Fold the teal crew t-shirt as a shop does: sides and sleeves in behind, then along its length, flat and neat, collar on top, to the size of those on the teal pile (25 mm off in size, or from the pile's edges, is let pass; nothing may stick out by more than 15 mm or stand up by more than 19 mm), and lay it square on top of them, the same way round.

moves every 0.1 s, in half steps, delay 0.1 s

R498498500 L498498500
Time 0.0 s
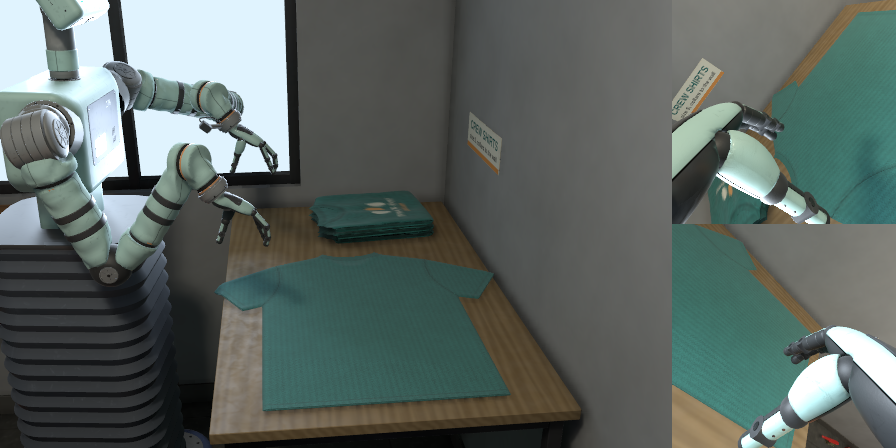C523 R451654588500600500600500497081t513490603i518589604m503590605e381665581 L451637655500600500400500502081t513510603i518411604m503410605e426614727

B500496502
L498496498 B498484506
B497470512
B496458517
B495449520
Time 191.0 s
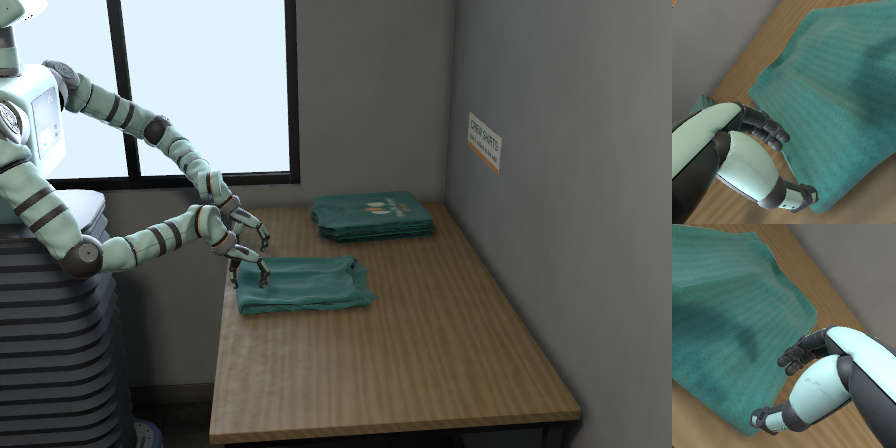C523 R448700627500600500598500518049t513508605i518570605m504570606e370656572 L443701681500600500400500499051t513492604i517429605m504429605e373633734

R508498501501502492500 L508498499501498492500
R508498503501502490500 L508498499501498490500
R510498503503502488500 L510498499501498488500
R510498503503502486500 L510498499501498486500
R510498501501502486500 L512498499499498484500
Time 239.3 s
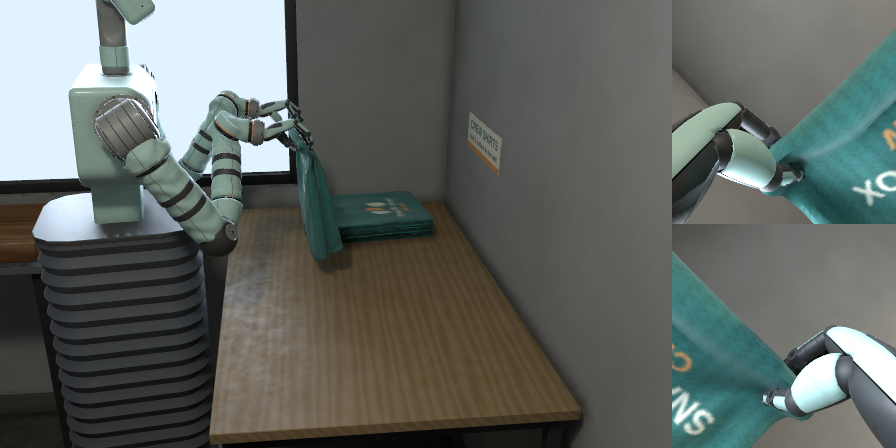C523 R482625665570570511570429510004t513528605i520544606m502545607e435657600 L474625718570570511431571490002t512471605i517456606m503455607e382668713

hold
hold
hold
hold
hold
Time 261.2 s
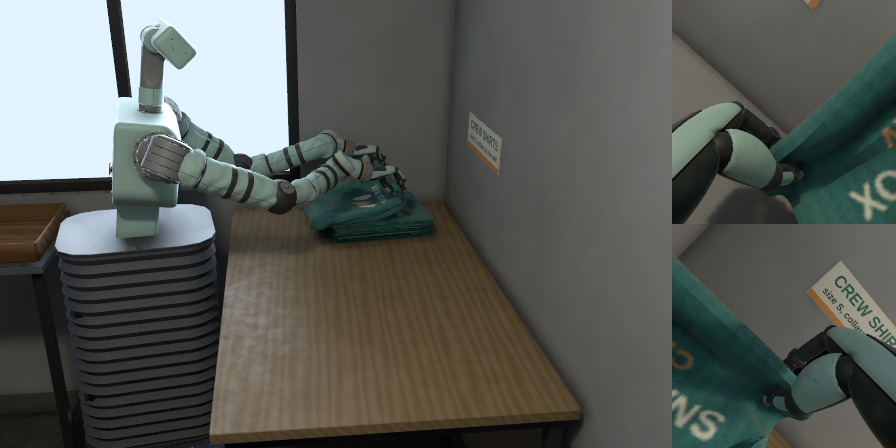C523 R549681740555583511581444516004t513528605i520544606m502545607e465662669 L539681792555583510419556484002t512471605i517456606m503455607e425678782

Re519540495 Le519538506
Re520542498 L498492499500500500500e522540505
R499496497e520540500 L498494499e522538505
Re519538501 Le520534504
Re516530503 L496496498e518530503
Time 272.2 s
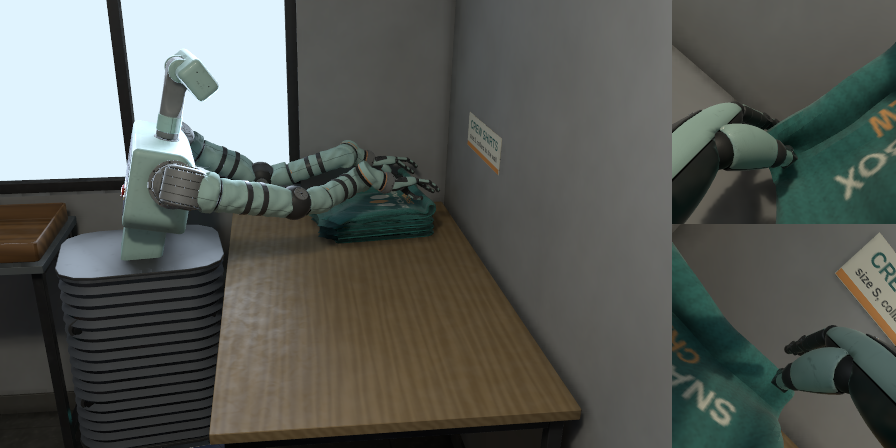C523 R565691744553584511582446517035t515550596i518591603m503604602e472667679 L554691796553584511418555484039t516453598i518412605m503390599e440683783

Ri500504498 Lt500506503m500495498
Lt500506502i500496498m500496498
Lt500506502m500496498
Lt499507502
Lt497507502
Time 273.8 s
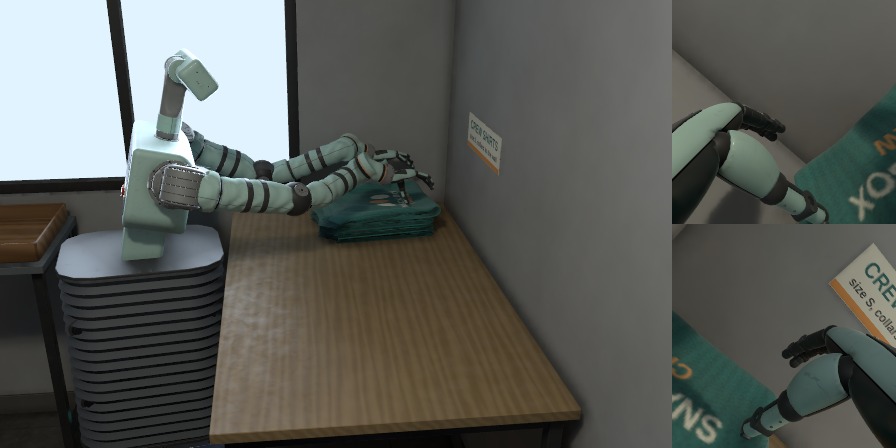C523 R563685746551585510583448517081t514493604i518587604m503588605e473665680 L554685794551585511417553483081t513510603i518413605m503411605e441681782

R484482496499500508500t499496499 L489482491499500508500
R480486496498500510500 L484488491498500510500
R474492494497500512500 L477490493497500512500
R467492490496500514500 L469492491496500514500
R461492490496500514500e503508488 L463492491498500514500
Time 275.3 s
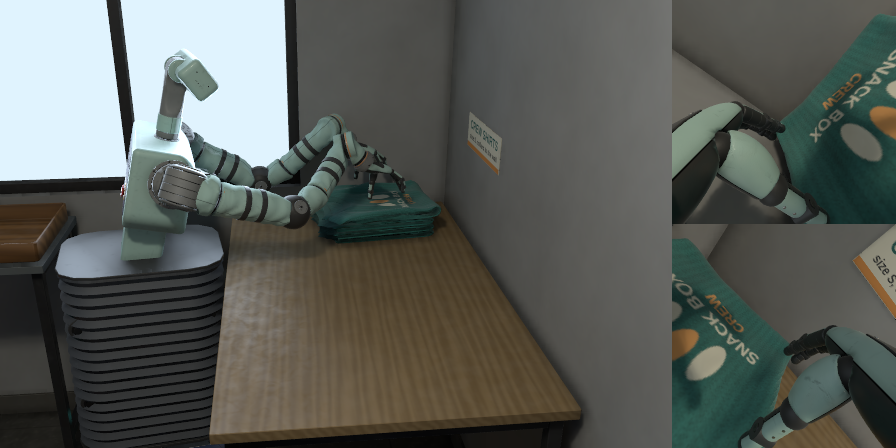C523 R538684741517599503596483520081t513489603i518589604m503590605e472672676 L529683788516599504403517481081t513511603i518413605m503411605e439685780

R477510493496500514500e508490492 L476510494496500514500
R476510494499500513500e505494493 L478510495497500512500e499500502
R481510494500500511500e503496497 L481512494498500510500e499500508
R483510495498500510500e503494497 L483510495498500510500e498498510
R484510496498500510500e503496499 L484510496498500510500e500498506
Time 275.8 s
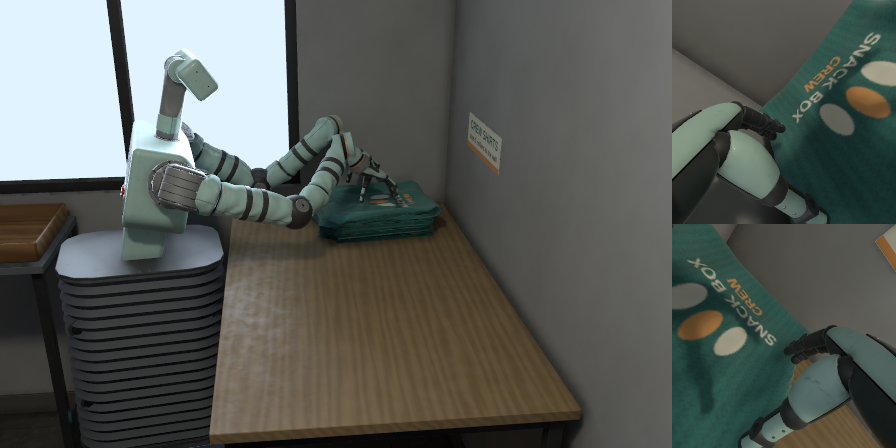C523 R533687740505600501598495520081t513489603i518589604m503590605e473671673 L523688787505600501402505480081t513511603i518413605m503411605e438687779

R486508496499500508500 L486508496499500508500
R489506495500500506500 L490504498500500506500
L494500498
hold
hold
hold
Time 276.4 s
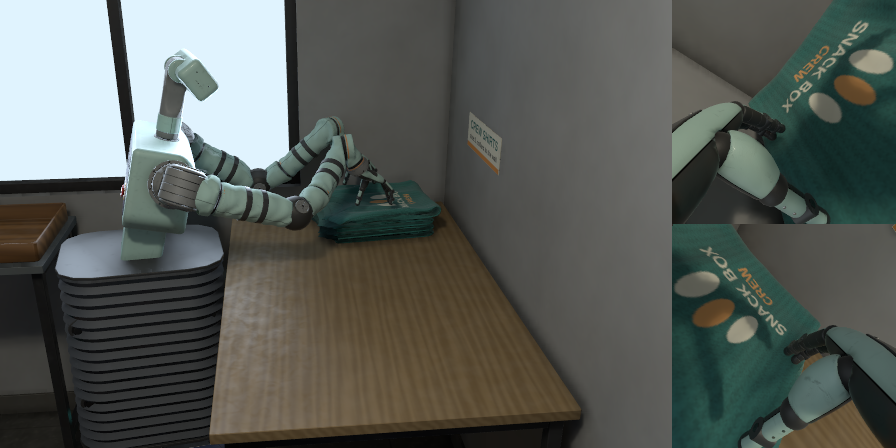C523 R530690739500600500598500520081t513489603i518589604m503590605e473672673 L521690786500600500402500480081t513511603i518413605m503411605e438687780

hold
R498496499
hold
R498498499 L496496498
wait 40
R496500498 L498500499
R496506498 L498506499
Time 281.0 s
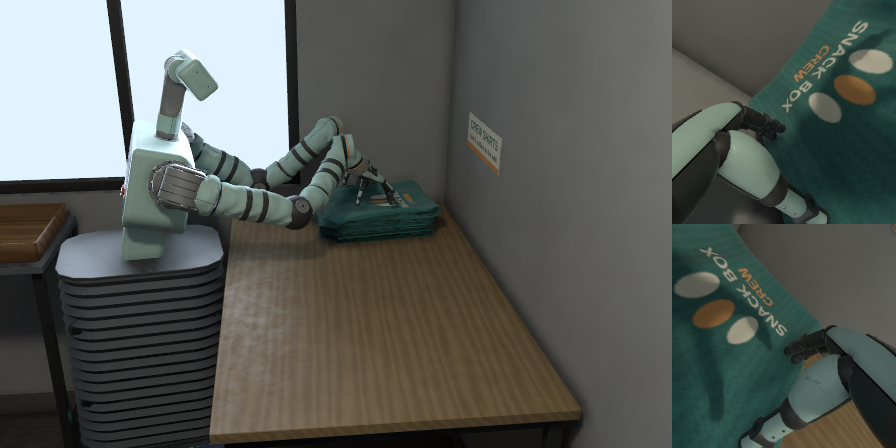C523 R530690739500600500598500520081t513489603i518589604m503590605e473672673 L521690787500600500402500480081t513511603i518413605m503411605e438687780

R498510499 L497510497
R499512497 L497512497
R497514497 L498514499
R496516498 L498516499
R496518498 L496516498
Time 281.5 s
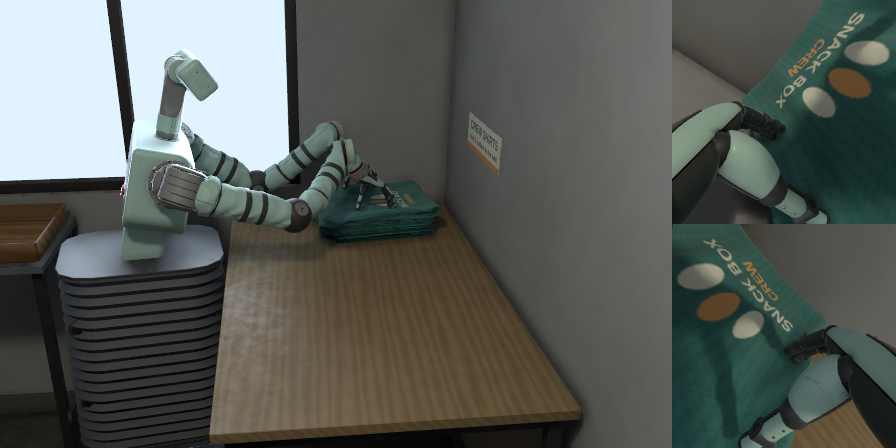C523 R530694739500600500598500520081t513489603i518589604m503590605e473673672 L521694786500600500402500480081t513511603i518413605m503411605e437689780

R498516499 L496516498
R499514497 L498516499
R497514497 L498514499
R497512497 L498510499
R498510499 L498508499
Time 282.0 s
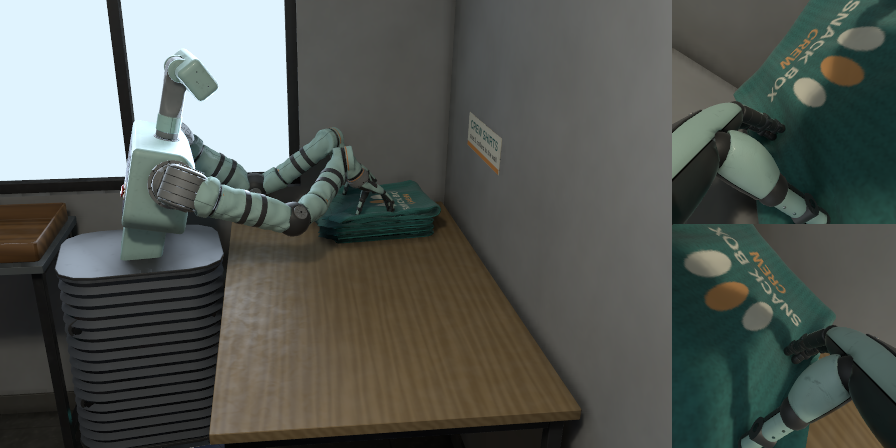C523 R530699739500600500598500520081t513489603i518589604m503590605e472676672 L521699786500600501402500480081t513511603i518413605m503411605e435691780

Li500497499m501499500
L498506499
hold
Rm501499501 Li500498499
L501504498
Lm501501501
Rm501498501
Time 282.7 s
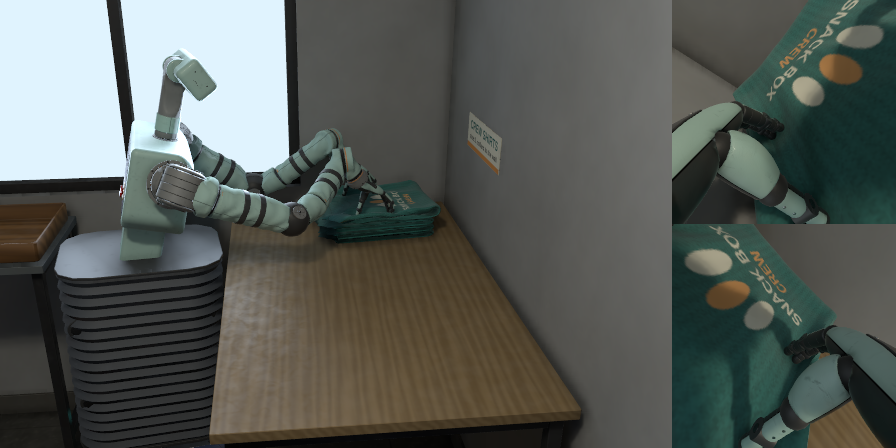C523 R530699739501600500598499520081t512489603i518589604m503590605e472676672 L521699786500600501402501480081t512511603i518412605m503410605e434692781

hold
R496506498t501501500 L498504499
R494506498 L494504498
R493504497 L493504497t501499500
R491504496 L492504499i500497499
R488504497m500496501 L490504498i500497499
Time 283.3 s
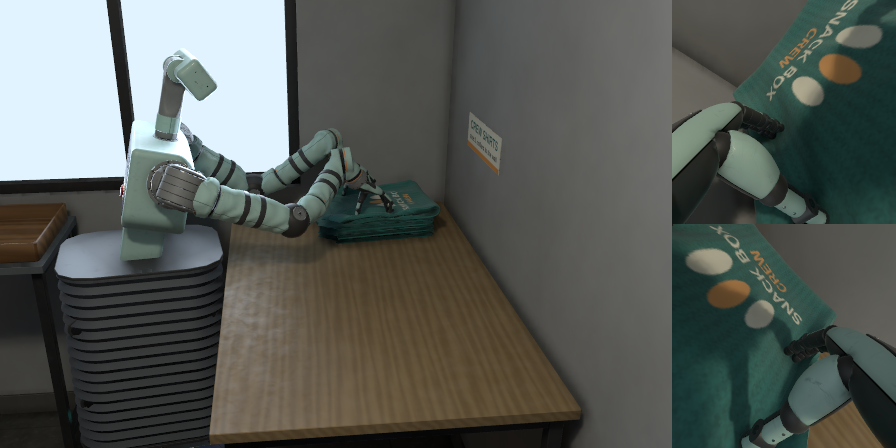C523 R529699739501600500598499520081t513491603i518589604m504593605e472677671 L520699786500600501402501480081t513509603i518411604m503408605e434693780

R488504497 L487504495t501501500
R486504496t501498499m500493501 L486504496t500502499m501504501
R486504496m500493502 L486504496t500503499i500501500m501506501
R486504496m500492502 L486504496
R486504498i499499500m499491502 L488504497i500502501m500507502
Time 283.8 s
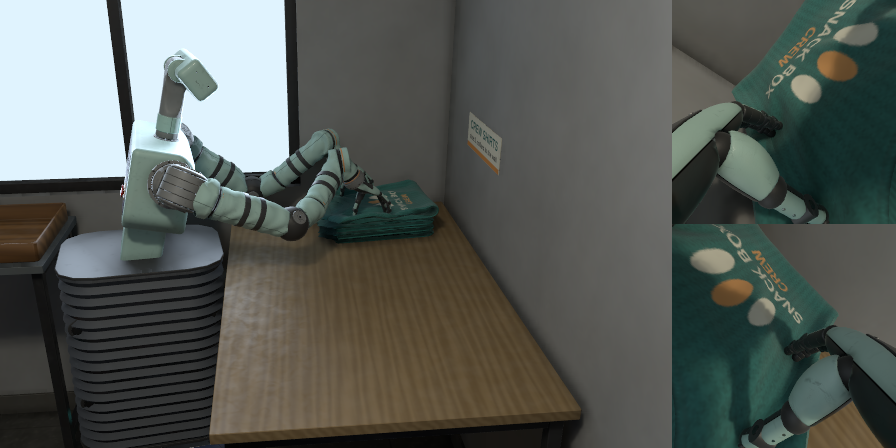C523 R527699738501600500598499520081t514492603i518590604m504594605e471679670 L517699786500600501402501480081t513508603i518409603m504407604e432695780

R488504497t500498499 L490502498t501503499i500502501m500508502
Rt500499499m499490502 L492502499m500509502
R494504500t500499500i500499500m500489502 L494504500i500503501
Rt500501501i500498501 Lt500502499m500510501
R494504498t500502501i500497501m500488502 Lt500501499i500503501
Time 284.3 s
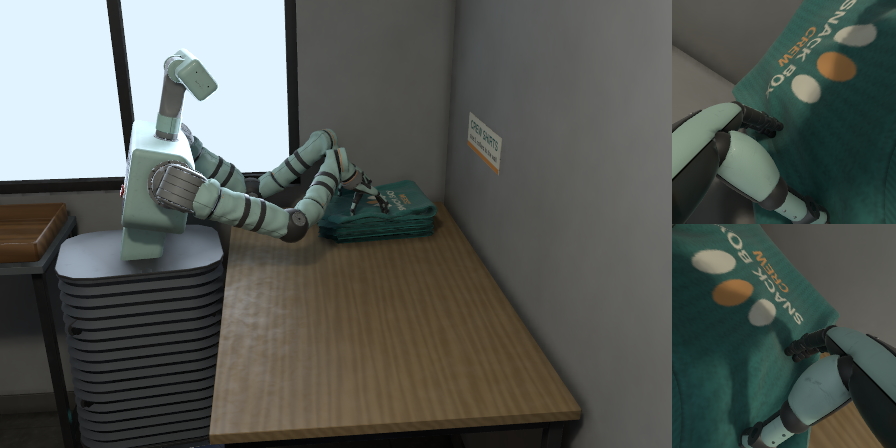C523 R526699738501600500598499521081t513493603i517589604m503592605e471680670 L516699785501600501402501480081t513509603i518410604m504408605e432695779

Ri500495501 Lt500500499m500510501
Ri500495501 Lm500509502
Ri500495501m500489501 Lt500498501i501502501
Rt500500499i501495501 Lt501497501
Ri501495502
Ri500494502 Lm499509502
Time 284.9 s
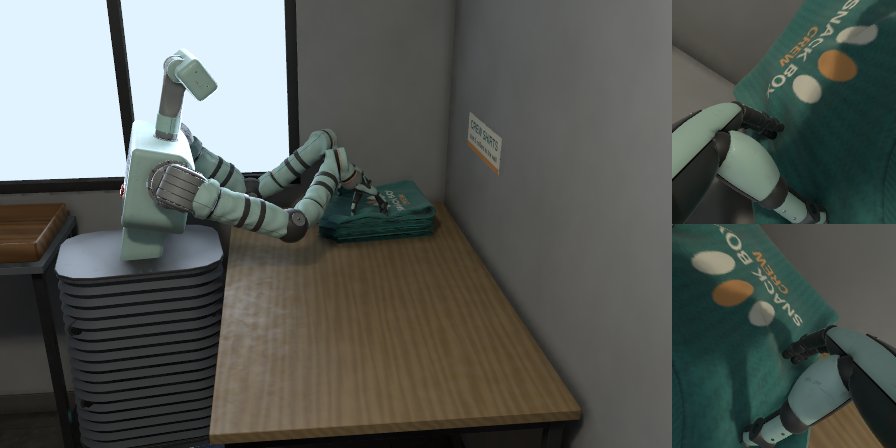C523 R526699738501600500598499521079t514494603i518583605m503588605e471680670 L516699785501600501402501480081t513508603i518411604m504410605e432695779

Rt500501500m500492501 Li500501500
Rt500501501i500494501m500493501
Rm500494501 Lt500498501
Li500499500m500509501
Rm500495501 Li500498500
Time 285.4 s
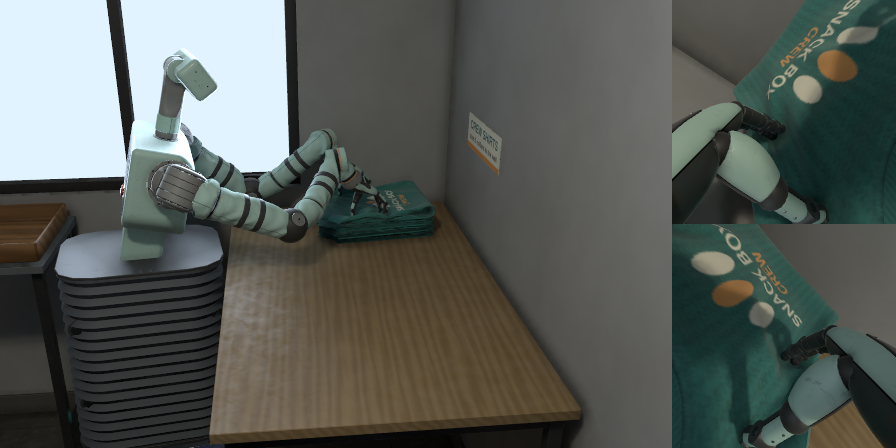C523 R526699738501600500598499521077t514494603i518581606m504587605e471680670 L516699785501600501402501480081t513507603i518414605m503411606e432695780

Rt500500499m500496501 Lt500499500i500497499
hold
Rt499500500m499497501 Lm499508501
Lm499507501
Rm499497501 Li500499500
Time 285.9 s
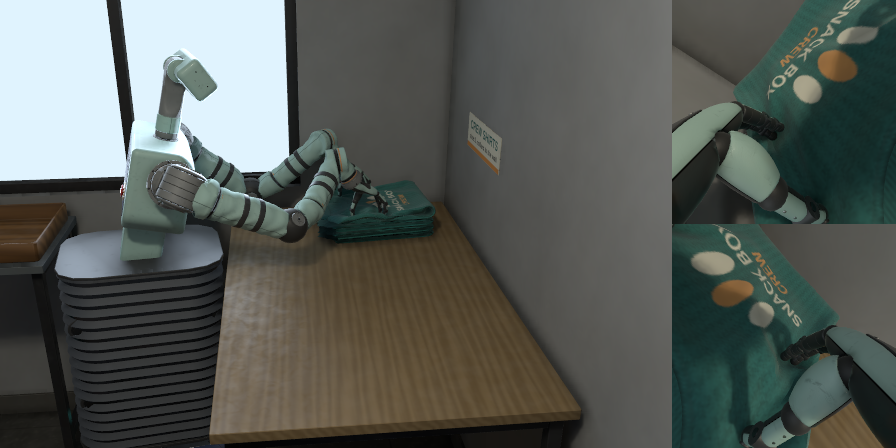C523 R526699738501600500598499521078t513494603i518581606m503588606e471680670 L516699785501600501402501480081t513507603i518411604m503411605e432695780

Rm500498501
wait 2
Rm500498501 Lm500507501
Rm499499501 Lt500498500
Rm499499500
hold
Rm500499500
Rm499500500
Rm500500501
Rm500501500 Lm500506501
hold
Li500498499
hold
Rt500500499
R498504499 L498502499
R498498499i499496501m500501500 L498498499
R500492500t500500501 L500492500
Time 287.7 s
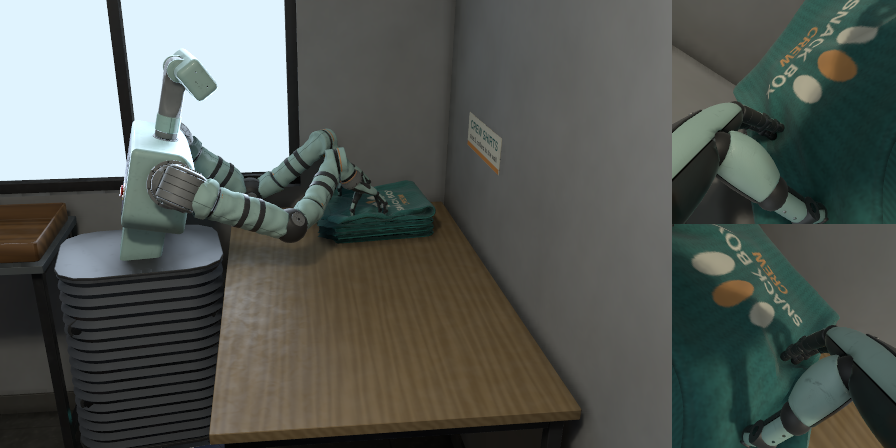C523 R525699738501600500598499520078t513494603i518581606m503589605e471680670 L516699785500600501402501480081t513506603i518412604m503411605e432695779

R500486500t500501501 L500484500
R499478497i500497500m500501500 L498478499m500503500
R497472497t500498501i500499500 L496472498t499501501i500498500
R496470498t500495500i501508499 L496470498t499503501m500496500
R496472498i501511498 L498470499t500504500m500495499e511482509
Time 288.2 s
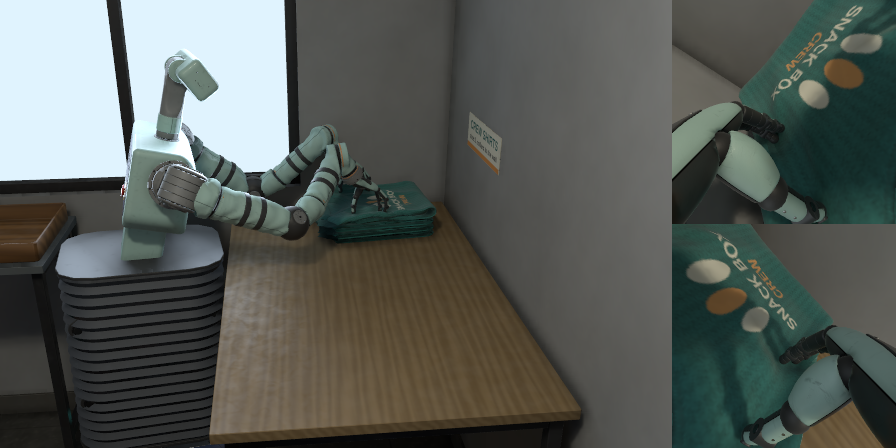C523 R526694738500600500598500521078t513493604i517577607m503590605e471677671 L516694786500600500402500480080t513507603i518411604m503416606e434693779

R498474499i501510498 L499472497t500503500e509482515
R498474499 L498474499m500497499
R496476498 L498476499
R496480498e506484502 L497480497m500499500
R499484497e506484500 L497484497
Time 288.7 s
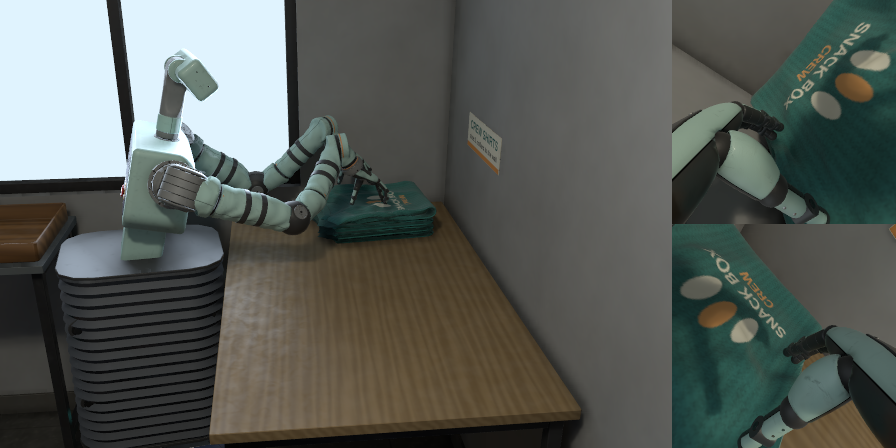C523 R526688739500600500598500521081t513490603i518588605m503590605e472674672 L516688786500600500402500480081t513510603i518411604m503410605e437689780

R499490497e504492502 L498490499
hold
hold
hold
hold
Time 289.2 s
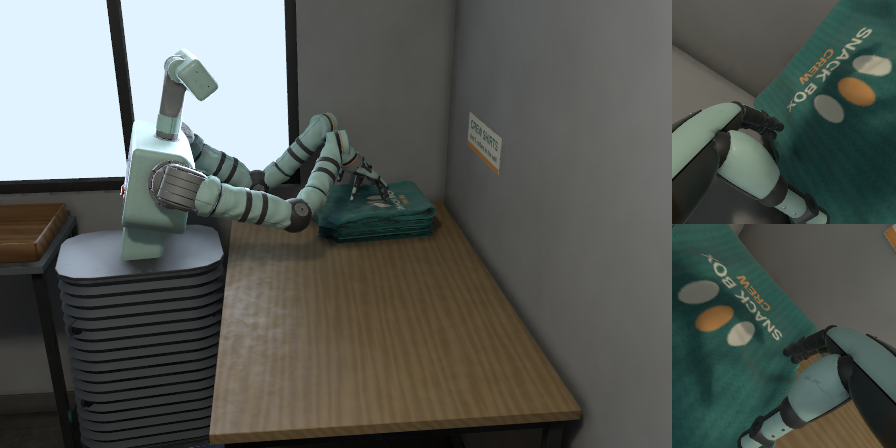C523 R526687739500600500598500520081t513490603i518588605m503590605e473673672 L517687786500600500402500480081t513510603i518411604m503410605e437689780

hold
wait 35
R499490482500498496500
R500484465502494490500
R500482454505492487500
R501484446504492486500
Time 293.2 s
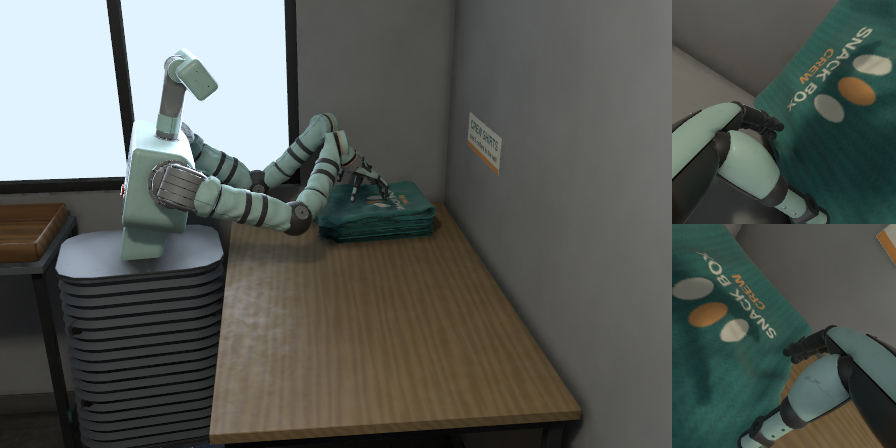C523 R526685734505600501597495523081t513490603i518588605m503590605e473677666 L516687786500600500402500480081t513510603i518411604m503410605e437689780

R503484442504490484500
R504486439505488483500
R502490438506486481500
R504492439506484481500
R506498440508482482500
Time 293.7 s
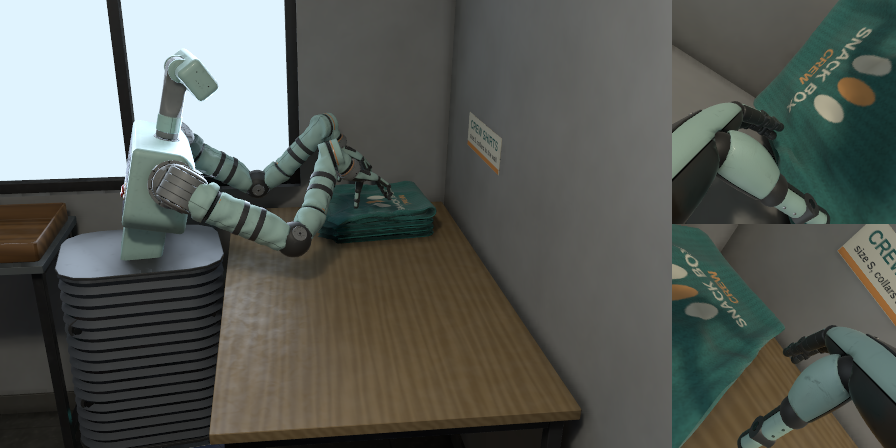C523 R528682718521597508591477533081t513490603i518588605m503590605e472684646 L517687786500600500402500480081t513510603i518411604m503410605e437689780

R508504440511480483500
R510506441512480481500e475516411
R511510444512480481500
R512516446511480483500
R511520453511482485500
